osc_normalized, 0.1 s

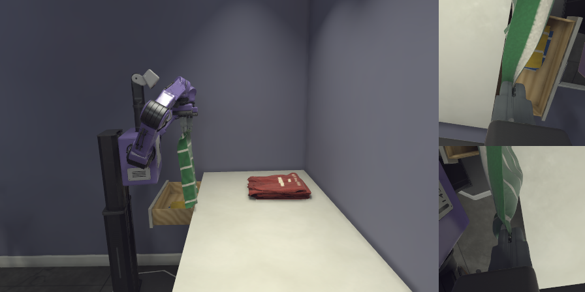R 273 -120 1245, 1 3 -100, 99 -14 0, 2. L 307 111 1212, -1 -3 -100, -99 14 0, 2. Base. Camera 283 -1547 1456, 11 97 -21, 99 -12 -3

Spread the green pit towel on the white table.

[0.000, -0.001, -0.099, 0.000, 0.000, 0.000, 0.89, -0.002, 0.002, -0.101, -0.001, -0.006, -0.012, 0.98, 0.000, 0.000, 0.000]
